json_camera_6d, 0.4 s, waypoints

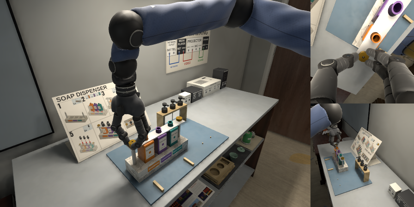R -84 129 570, 3 91 42, 94 12 -33, 15, tips 0 -20 176, 15 18 178, -15 17 177. Base. Camera 1341, -3 -91 -42
{"arm": {"position": [-0.084, 0.129, 0.570], "rotation": [0.352, -0.399, 0.847, 0.936, 0.125, -0.330], "gripper": 0.015, "thumb": [0.000, -0.020, 0.176], "index": [0.015, 0.018, 0.178], "middle": [-0.015, 0.017, 0.177]}, "base": [0.000, 0.000, 0.000]}

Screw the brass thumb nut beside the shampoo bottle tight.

{"arm": {"position": [-0.082, 0.128, 0.572], "rotation": [0.896, -0.208, 0.392, 0.442, 0.362, -0.820], "gripper": 0.000, "thumb": [0.000, -0.004, 0.170], "index": [0.015, 0.008, 0.173], "middle": [-0.015, 0.008, 0.174]}, "base": [0.000, 0.000, 0.000]}
